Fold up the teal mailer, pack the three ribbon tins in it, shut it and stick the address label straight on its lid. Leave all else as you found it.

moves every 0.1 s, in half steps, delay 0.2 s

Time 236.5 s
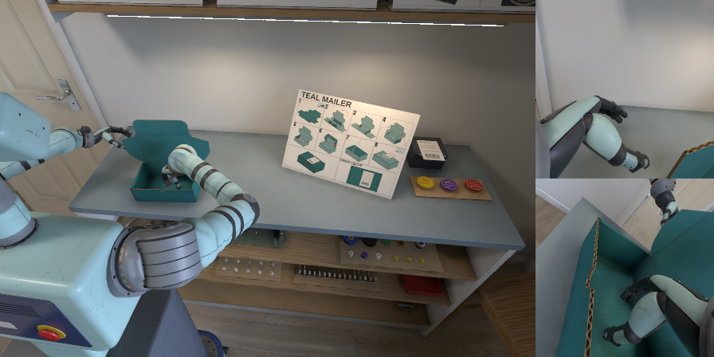C545 R410702445499600500423499564051t512507604i518569605m504573605e482661381 L364674478581557509511500401065t513500604i518423606m503422606e290650390

L520498458501512503500t500496500m500505500
L512498449500518500500t500497500i500502500m500505500
L515498448498524499500i500503500m500505500
L526498452498528499500t500497500m500505500
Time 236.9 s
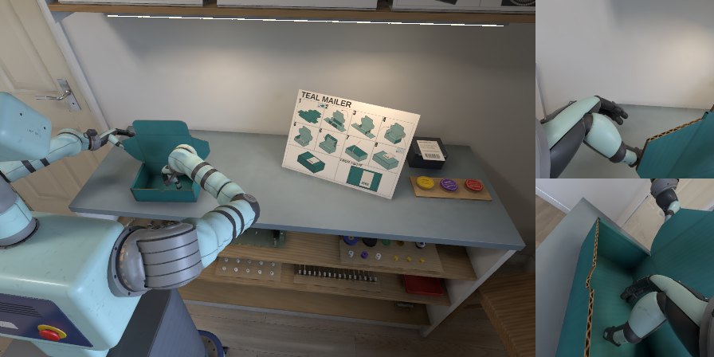C545 R410702445499600500423499563051t513507604i518569605m504573605e481661381 L371674472581558507508501400054t513493605i518425606m503427606e290651389

L534498459500526500500t501497500i500503500m500505500
L538498471500518500500t501497500i500503500m500505500
L541498481500512500500t502497500m500506500
L539498493t502497500i500503500m500506500
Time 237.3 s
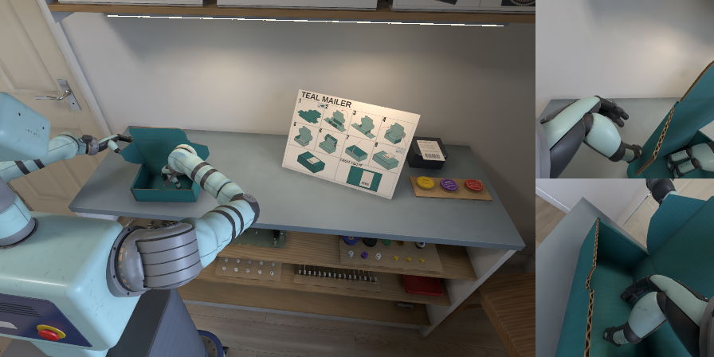C545 R409702445499600500423499563051t512507604i518569605m504573605e482661381 L376674462581558491489501401043t511486604i518428606m503433606e288648388

L533498502t502497500i500503499m500506499
L531500503t502497500i500504499m500506499
L528500504t502497500i500505500m500506500
L524500505t502502500i500505500
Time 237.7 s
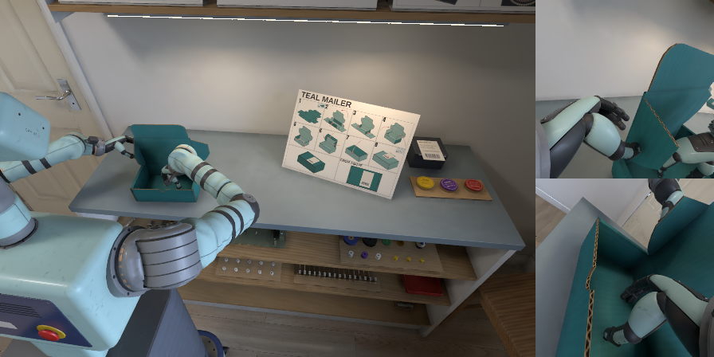C545 R409702445499600500423499564051t512507604i518569605m504573605e482661381 L384674459581558487484501401033t511482604i518432605m503441605e292650391

L519500505i500505500m500504500
L515500506i500505500m500505500
L513498505i500505500m500505500
L511498504i500504500m500505500
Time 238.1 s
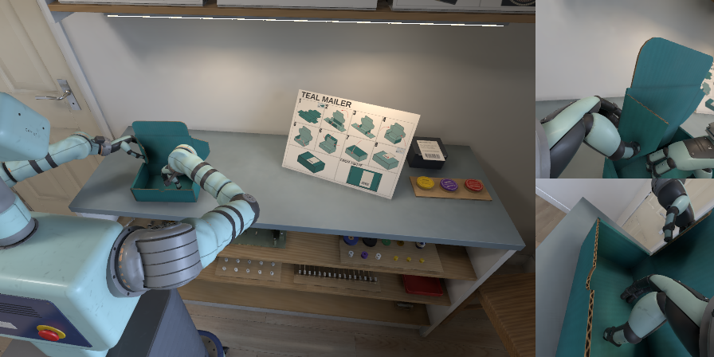C545 R409702445499600500423499564051t512507604i518569605m504573605e481661381 L388674460581558487484500401029t511483604i518438605m503446605e295651393

L511498506i500505500m500505500
L509498505i500505500m500501500
L506498507i500505500
Li500505500
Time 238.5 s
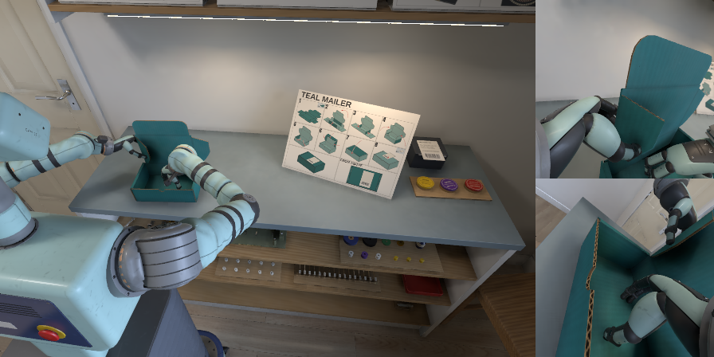C545 R409702445499600500423499564051t512507604i518569605m504573605e482661381 L389674461581558487484501401025t511484604i518443605m503451606e296651394

L505500504i500505500
L505500504i500505500m500499500
Li500505500
Li500505500
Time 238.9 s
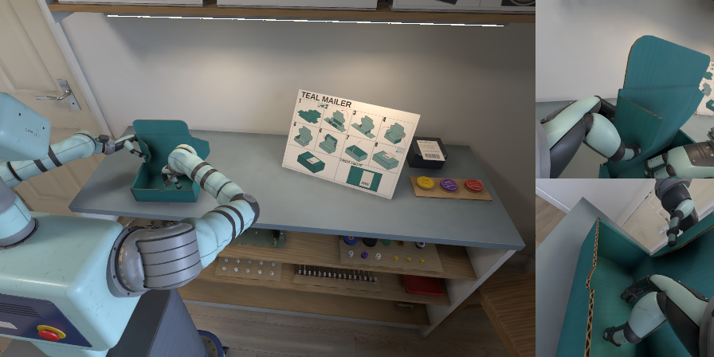C545 R409702445499600500423499564051t512507604i518569605m504573605e481661381 L390674461581558487484501401022t511484604i518449605m503451605e297651394

Li500505500
Lt502489499i500505498m500503499
Lt503472492i499515492m501509496
Lt506459482i498523486m501514493
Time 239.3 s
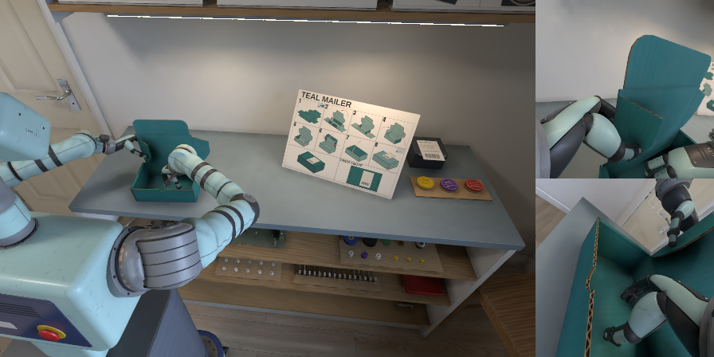C545 R409702445499600500423499564051t512507604i518569605m504573605e481661381 L390674462581558487484501401021t511485604i518453606m503450606e297651394

Lt505461480i497525484m501513493
Li496526484m500511495
Lt504471485i497524485
Rt500499500 Lt502480492i498517492m498508497
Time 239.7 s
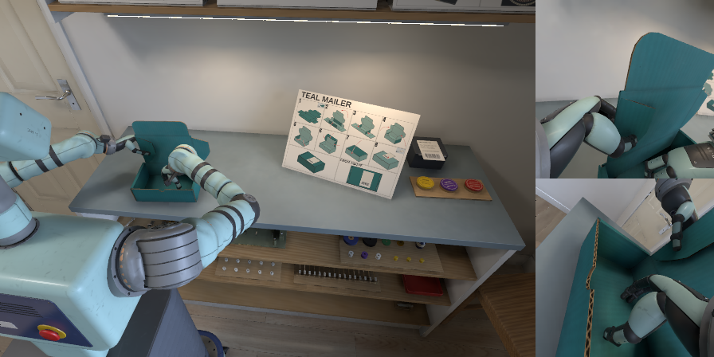C545 R410702445499600500423499563051t512507604i518569605m504573605e481661381 L390675462581558487484500401002t513471602i518457604m506457603e297651394

Rt500498500i500505500m500501500 L501498498t501492498i499505498m499502499
Rt500495500i500507500m500503500 L499498497t500499500i500499500m501498500
Rt500494500i500508500m500504500 L497498497t500500499i500498499m501497499
Rt500493500i500509500m500505500 L495498496t500501499i501498499m501497499
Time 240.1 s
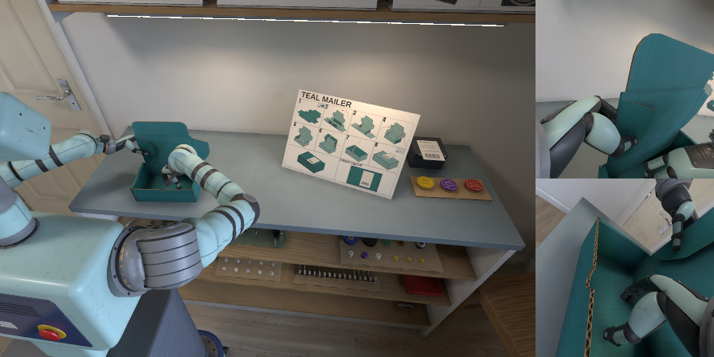C545 R410702445499600500423499563052t512507604i518569605m504573605e482661381 L390674461581558487484501401003t512473603i518458604m504458604e297651394

Rt500492501i500510500m500505501 L493498495t500502499i500498499m501498499
Rt500491501i500512500 L491498497t500505500i500493500m501493500
Rt500489500i500512499 L489498496t501512501i500483500m501484501
Rt500489500i500502500m499503501 L487498495t501520501i500474500m499476501
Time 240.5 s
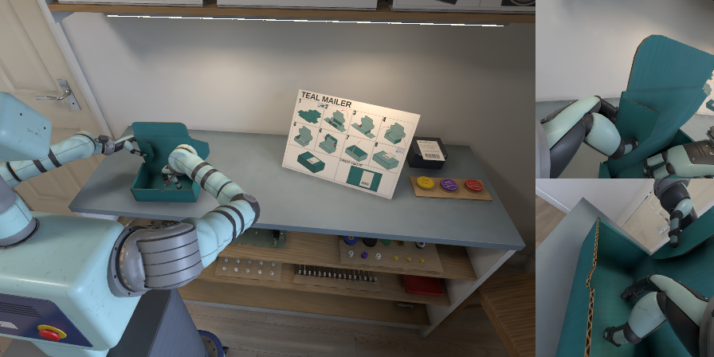C545 R410702445499600500423499564056t513507604i518575605m504577605e481661381 L389674460581558487484501401012t512477603i518452604m506453603e295651393

Rt500488499i500498500 L484498492t501525499i500474499m499478501
Rt501488499i500496501m499505501 L476500491t501523498i499486500
Rt501487498i500497500 L456500497t500508500i499496501m498494501
R508514496t501486498m500506501 L442496500501500503500t499496501i500502501
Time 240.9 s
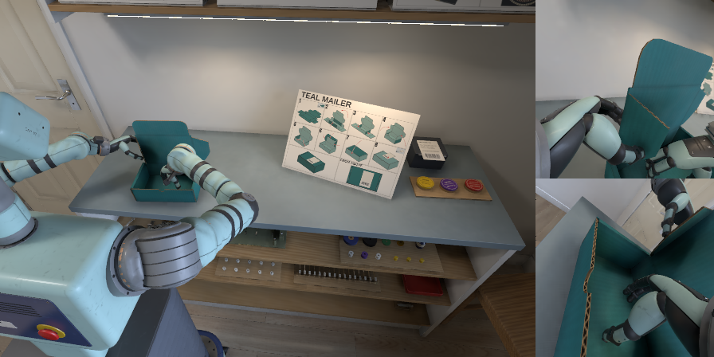C545 R409701445500600500423500564060t512505606i518580605m503575605e481660382 L385674459581557487484501401058t513498604i518426604m506429605e291650391

R508474496t501490498m500504500 L458496476505502515500t499490502e460466481
R504428500t500510501i500494501m500498501 L481494446509506527500m499501500
R502396501t501527500i499487500m500490499 L490492430514508533500t500495500
R507392494t502542496i499477499m500485499 L492490424515508533500
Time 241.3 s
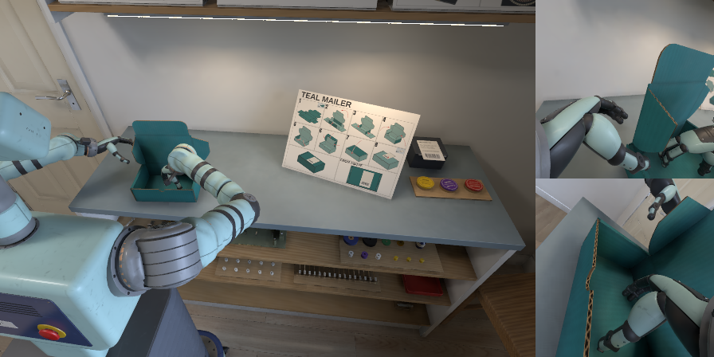C545 R410698445500600500423500564072t513494604i518577605m503579605e483658383 L375675455576564488483502401060t512498605i518426605m504426605e283644386

R532412476504504500500t500498500i500503500m500501500 L492490424514508533500
R562438459511510500500t499484500i501512500m500507501 L492494429514508533500
R583464448513514499500 L501496439514510533500
R591480448513516500500m500504500 L512496449514512533500
